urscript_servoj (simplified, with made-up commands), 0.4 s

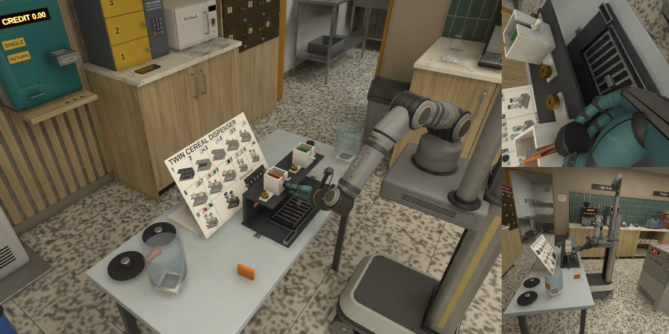R joints -70 58 1 80 -67 71 -89, 406 377 172, 100 2 -2, 0 -61 -79, 27, tips 10 19 104, 22 60 105, 3 58 105. Torso joints 569. Base. Camera -25 1184 887, 48 -66 -57, -81 -59 -1
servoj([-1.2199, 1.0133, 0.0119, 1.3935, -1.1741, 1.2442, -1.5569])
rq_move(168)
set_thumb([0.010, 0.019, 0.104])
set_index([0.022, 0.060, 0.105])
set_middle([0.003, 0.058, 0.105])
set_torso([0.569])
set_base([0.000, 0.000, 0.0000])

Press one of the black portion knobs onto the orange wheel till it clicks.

servoj([-1.2316, 1.0071, 0.0155, 1.4084, -1.1718, 1.2520, -1.5442])
rq_move(215)
set_thumb([0.018, 0.046, 0.096])
set_index([0.017, 0.040, 0.099])
set_middle([0.003, 0.052, 0.103])
set_base([0.000, 0.000, -0.0004])
